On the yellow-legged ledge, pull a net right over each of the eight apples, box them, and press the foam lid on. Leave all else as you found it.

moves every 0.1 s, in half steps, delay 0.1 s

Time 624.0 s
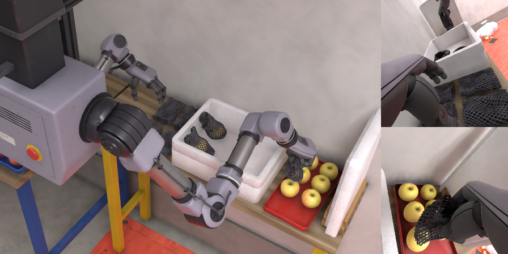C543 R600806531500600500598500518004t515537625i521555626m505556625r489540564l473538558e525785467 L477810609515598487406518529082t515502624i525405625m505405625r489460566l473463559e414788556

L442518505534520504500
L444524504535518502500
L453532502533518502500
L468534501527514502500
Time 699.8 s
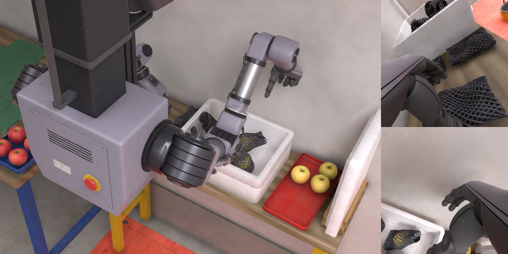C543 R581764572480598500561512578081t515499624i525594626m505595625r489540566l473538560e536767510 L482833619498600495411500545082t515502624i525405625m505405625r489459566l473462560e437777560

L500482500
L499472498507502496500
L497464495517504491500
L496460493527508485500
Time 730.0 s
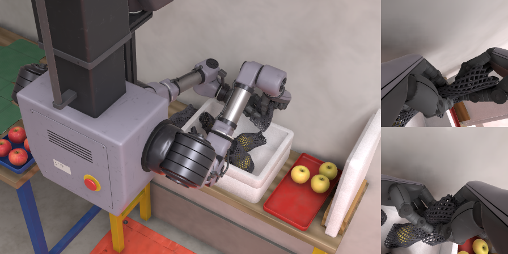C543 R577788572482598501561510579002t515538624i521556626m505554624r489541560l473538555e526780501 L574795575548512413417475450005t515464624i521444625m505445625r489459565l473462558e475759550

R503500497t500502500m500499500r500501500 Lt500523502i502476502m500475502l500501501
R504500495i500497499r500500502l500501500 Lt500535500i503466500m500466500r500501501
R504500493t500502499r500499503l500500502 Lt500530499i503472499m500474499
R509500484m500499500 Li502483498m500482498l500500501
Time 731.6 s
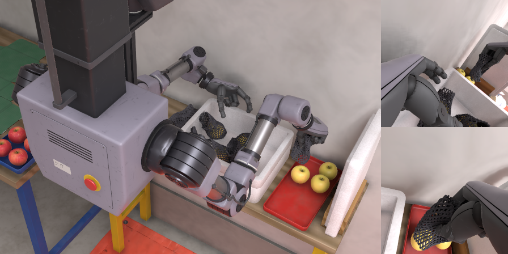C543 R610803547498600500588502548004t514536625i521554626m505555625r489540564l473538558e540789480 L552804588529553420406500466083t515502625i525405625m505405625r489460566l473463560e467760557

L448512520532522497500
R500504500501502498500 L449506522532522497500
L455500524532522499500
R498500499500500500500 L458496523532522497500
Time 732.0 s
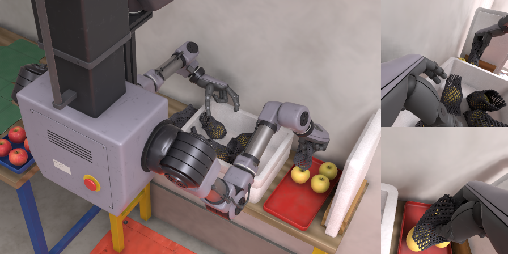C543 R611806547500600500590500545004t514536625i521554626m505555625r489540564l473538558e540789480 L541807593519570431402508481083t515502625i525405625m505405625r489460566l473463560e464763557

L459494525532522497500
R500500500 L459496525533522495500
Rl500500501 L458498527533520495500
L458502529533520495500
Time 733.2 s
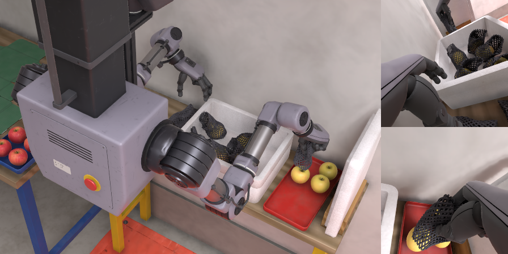C543 R611806547500600500589500545004t514536625i521554626m505555625r489540564l473538559e540789479 L518808614509599486406513532083t515502625i525405625m505405625r489460566l473463560e456767560

L478522531532520497500
L485532523534522498500
L489540515532522497500
L493540508528518496500
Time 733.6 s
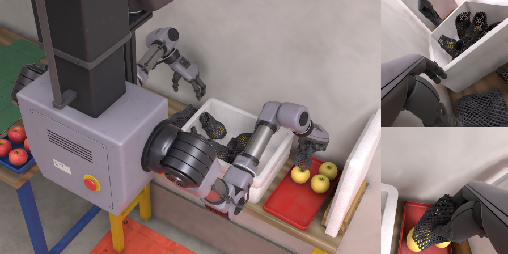C543 R611806547500600500589500545004t514536625i521554626m505555625r489540564l473538559e540789479 L513814622512599510413505550083t515502625i525405625m505405625r489460566l473463560e454769559

L497534503520512498500
L498522501511506499500
L500508500504502499500
hold
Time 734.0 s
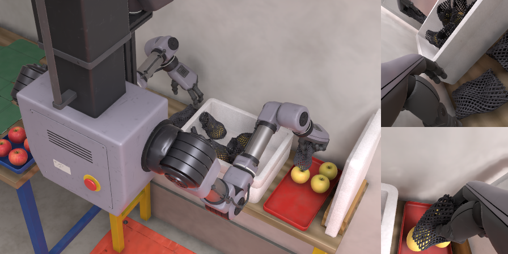C543 R611806547500600500589500545004t514536625i521554626m505555625r489540564l473538559e540789479 L513819623515597521417500556083t515502625i525405625m505405625r489460566l473463560e453772557

hold
R502510499
R504520499
R504532499
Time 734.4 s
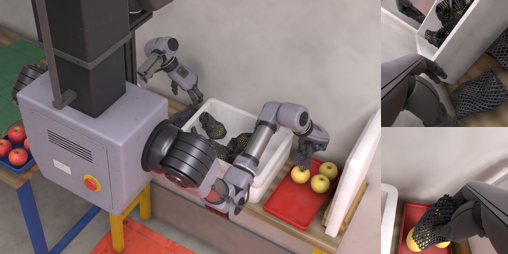C543 R611808547500600500589500545004t514536625i521554626m505555625r489540564l473538559e539789479 L513820623515597521417500556083t515502625i525405625m505405625r489460566l473463560e453772557

R504536499
R502538499
R501536498
R497532497
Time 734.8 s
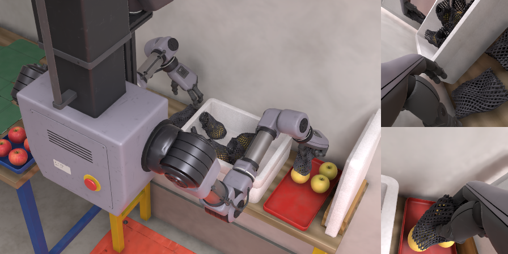C543 R612815547500600500589500545004t514536625i521554626m505555625r489540564l473538559e539791477 L513819623515597521417500556083t515502625i525405625m505405625r489460566l473463560e453772557

R495528494
R496528493
R496528493
R495526496
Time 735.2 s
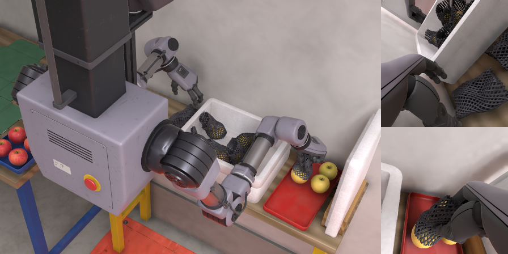C543 R611821546500600500589500545004t514536625i521554626m505555625r489540564l473538559e537792475 L513819623515597521417500556083t515502625i525405625m505405625r489460566l473463560e453772557

R493522502
R494516506
R496510507
R497506503
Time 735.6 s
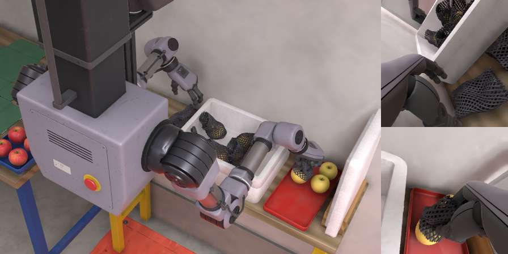C543 R610824546500600500589500545004t514536625i521554626m505555625r489540564l473538559e536792475 L513819623515597521417500556083t515502625i525405625m505405625r489460566l473463560e453772557

hold
hold
R500498500 L498490501493496502500t500504500i500496500m500496500
R502492501 L496480501487490502500
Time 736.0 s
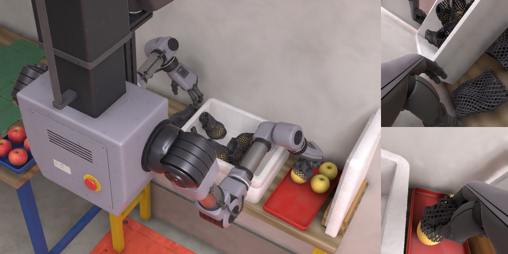C543 R610825546500600500589500545004t514536625i521554626m505555625r489540564l473538559e535792475 L513819623515597521417500556083t515502625i525404625m505405625r489460566l473463560e454771558

R503486503 L499468498479484502500
R504482501 L502464492470482503500
R504478501 L508462486467480505500
R504476501 L515468479467478505500
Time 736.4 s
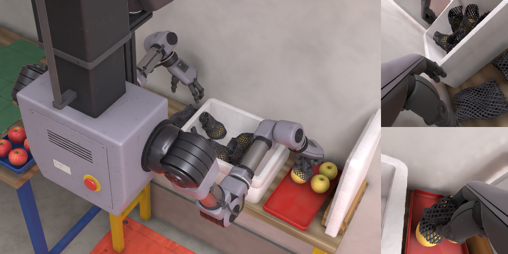C543 R610822546500600500589500545004t514536625i521554626m505555625r489540564l473538559e537792476 L512813621511599506412507546091t515506625i525400625m505401625r489460566l473463560e454768561

R504476501 L522476469468478503500
R502478499 L526484464467478505500
R504478499 L533492462467480505500
R504476501 L538498459467480505500
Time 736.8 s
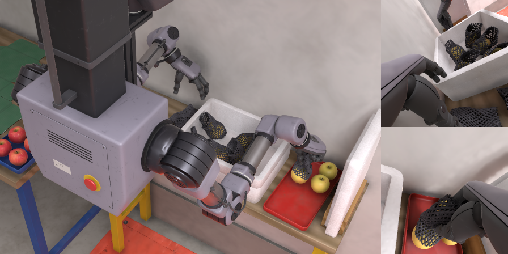C543 R611818547500600500589500545004t514536625i521554626m505555625r489540564l473538559e537791476 L516809615509599487406512531091t515506625i525401625m505401625r489460566l473463560e455767561

R504474501 L539500460467478505500
R502474501 L541500462467478507500
R502474499 L543498463467478507500
R502474501 L544496465467478505500
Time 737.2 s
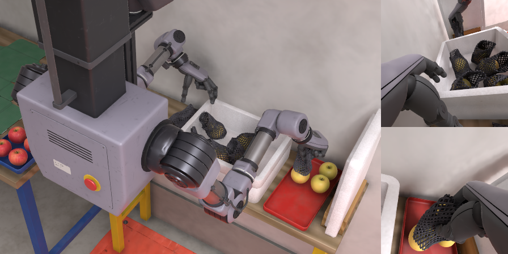C543 R612812546500600500589500545004t514536625i521554626m505555625r489540564l473538559e539790478 L525808605508592463402513511091t515506625i525401625m505401625r489460566l473463560e460766558

R500472500 L546494466467478505500
R498472499 L545494470467480505500
R495466503501502504500 L546496472469480505500
R491462508500504506500 L546502472469478505500
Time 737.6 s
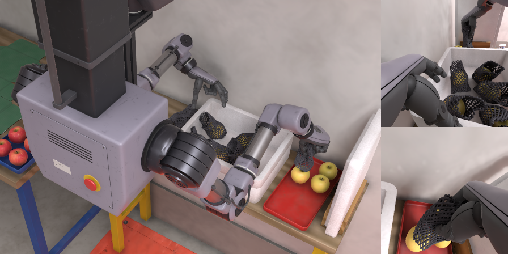C543 R612806546500600500589500545004t514536625i521554626m505555625r489540564l473538559e540789480 L534806598512582443401510494091t515506625i525401625m505401625r489460566l473463560e463764557

R484462510499506510500 L546502472467476505500
R478466512499506510500 L545500476468478503500
R473468515501506511500 L548496479468478503500
R472472517501506511500 L550494482470478503500
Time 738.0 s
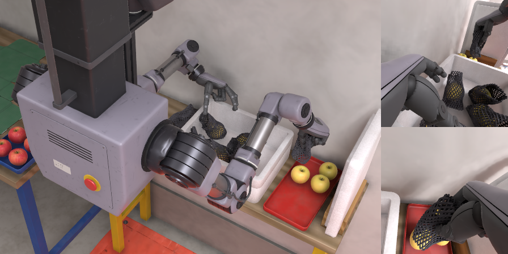C543 R608799549494600500591506541004t514536625i521554626m505555625r489540564l473538559e540786485 L544806592519567429403503477091t515506625i525401625m505401625r489460566l473463560e466762556

R470472516498506512500 L553490478469476505500
R468474515498506512500 L553486478469478505500
R466478515498506512500 L553484476467478505500
R464482516500506513500 L552484474467478505500
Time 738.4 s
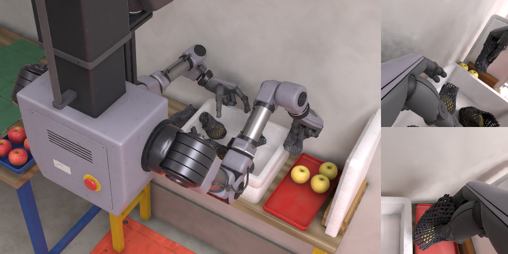C543 R601793552486599501592513537004t514536625i521554625m505555625r489540564l473538559e538783491 L555803587529551419408492462091t515506625i525401625m505401625r489460566l473463560e470759555

R461488517500506513500 L554486468465480504500
R462494516498506512500 L554488468465480504500
R463496518498506512500 L553486470465480504500
R466496517499506510500 L551486471467480505500
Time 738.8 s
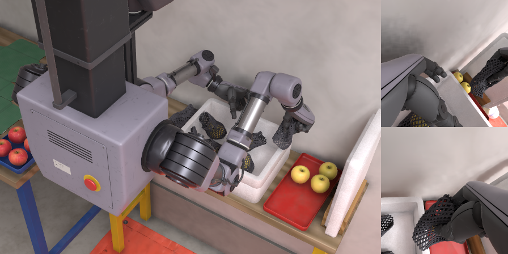C543 R593791555477597501592521533004t514536625i521554625m505555625r489540564l473538559e535781496 L566799580540531414415479453091t515506625i525401625m505401625r489460566l473463560e474758552

R474498511500504508500 L543488475474484504500
R479498508500502506500 L533492481480490502500
R488500507 L517494491489494501500
hold
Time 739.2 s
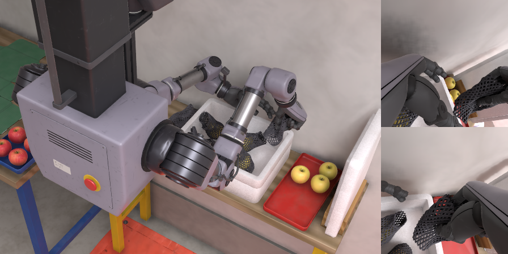C543 R588791558472596502592526530004t514536625i521554625m505555625r489540564l473538559e532780498 L575797576547517414420468450091t515506625i525401625m505401625r489460566l473463560e477757550

R498500499
hold
R499500504
R486500525
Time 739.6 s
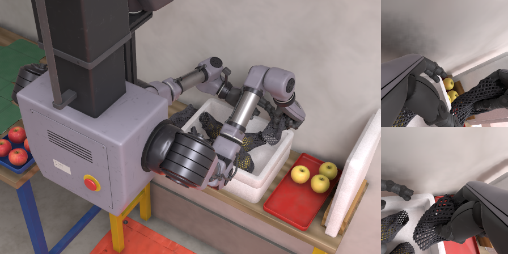C543 R587791558472596502592526530004t514536625i521554625m505555625r489540564l473538559e532780498 L575796576548517414420468449091t515506625i525401625m505401625r489460566l473463560e476758549

R473498546
R468496557
R471496554
R473496546
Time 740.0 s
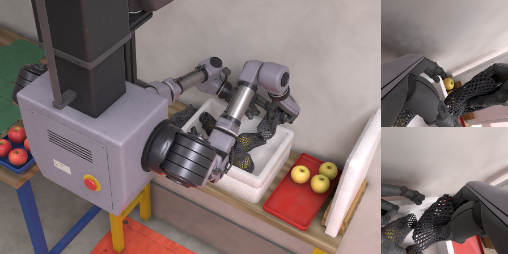C543 R582790567472596502592526531004t514536625i521554625m505555625r489540564l473538559e527776505 L575796576548517414420468449091t515506625i525401625m505401625r489460566l473463560e476758549

R478498539
R486498525
hold
hold
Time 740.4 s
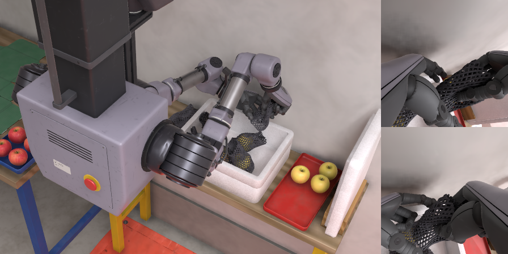C543 R579790574472596501592526531004t514536625i521554625m505555625r489540564l473538559e525773508 L575796576548517414420468449091t515506625i525401625m505401625r489460566l473463560e476758549

hold
Li500502500m500502500
Lt500497500i499506500m500505500
R500500500 Lt500493500i499508500m500508500
Lt500491500i499510500m500510500
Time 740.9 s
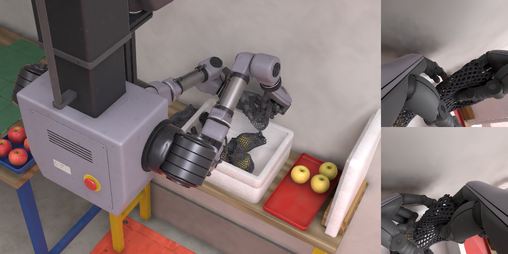C543 R579790574472596502592526531004t514536625i521554625m505555625r489540564l473538559e525773508 L575796576548517414420468449084t515504625i525405625m505404625r489460566l473463560e476758549

Lt500491499i499510500m500511500
Lt500491499i499510500m500511500
Lt500491500i499510500m500511500
Lt500490500i499511500m500511500
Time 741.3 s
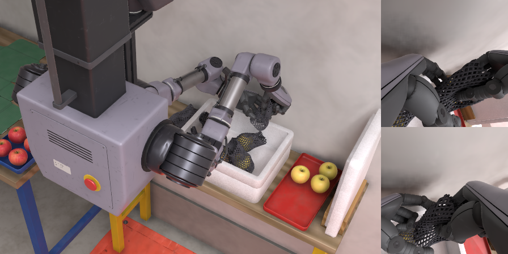C543 R579790574472596502592526531004t514536625i521554625m505555625r489540564l473538559e525773508 L575796576548517414420468449059t515492624i524418625m505418625r489460566l473463560e476758549

Lt500490500i499511500m500511500
Lt500490500i499511500m500511500
Lt500490500i499511500m500511500
Lt500490500i499508500
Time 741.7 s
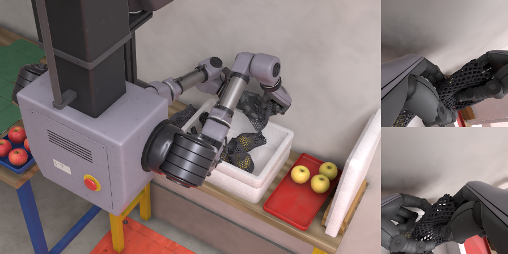C543 R579790574472596502592526531004t514536625i521554625m505555625r489540564l473538559e525773508 L575796576548517414420468449037t515482624i523430626m505430626r489460566l473463560e476758549

Lt500489500i499506500m500506500
Lt500497500i500502500m500502500
Lt502483495i499511497m500510496r500499499l500500498
Lt504468486i498520493m500519492r500500497
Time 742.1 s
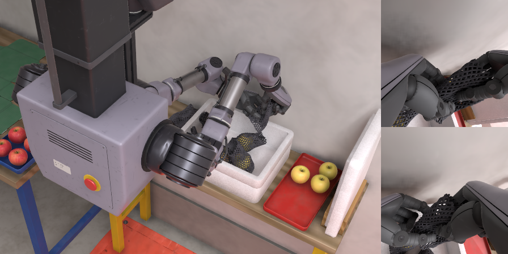C543 R579790574472596502592526531004t514536625i521554625m505555625r489540564l473538559e525773508 L575796576548517414420468449016t515470624i522439626m505439626r489460566l473463560e476758549

Lt504466483i498520492m500519491l500500497
Lt503476488i499515494m500513494r500500497
Lt502481492i499513495m500510495r500500497l500500498
Lt501487495i499511496m500507497r500500497l500500498
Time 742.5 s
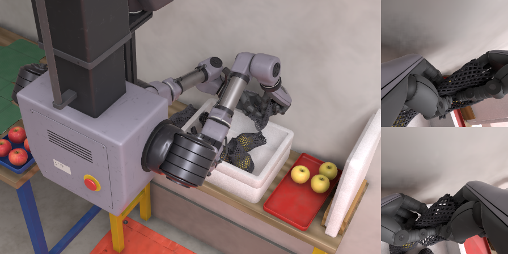C543 R579790574472596502592526531004t514536625i521554625m505555625r489540564l473538559e525773508 L575796576548517414420468449000t516460621i521445625m505447623r489460562l473462557e476758549

Lt501492498i499509498m500506499r500500497l500500498
Lt500496499i499507498m500504499r500499497l500500498
Lt500499501i500505499m500503500r500499497l500499498
Rt501494501i501507502m500508502 Ll500499498
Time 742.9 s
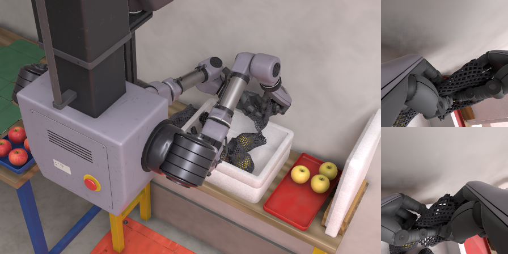C543 R579790574472596502592526531004t514536625i521554625m505555625r489540564l473538559e525773508 L575796576548517414420468449001t516462623i521446625m505448625r488459558l473462554e476758549

Rt500473503i503530504m500529504r500500501 Lt500499500i500504499m500502499r500499500
Rt501456499i504542501m500542502l500500501 Lt500499500m500502499r500499502l500499500
Rt501460496i504540496m500539498r500500501 Lt500499500r500500503l500500502
Ri502524495m500525496 Lt500499500m500501500r500501503l500500503
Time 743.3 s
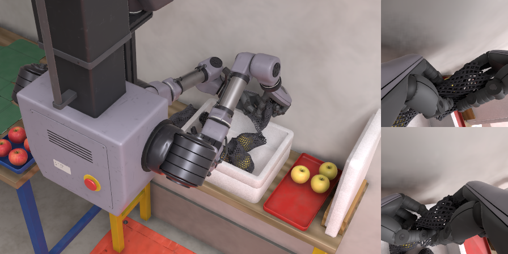C543 R579790574472596502592526531071t515503627i524589629m505589629r489540565l473538559e525773508 L575796576548517414420468449002t515465624i521447625m505448625r488458558l473461553e476758549

Lt500499500i500502500r500501503
Ll500500502
Lr500500502l500501502
Lr500500502
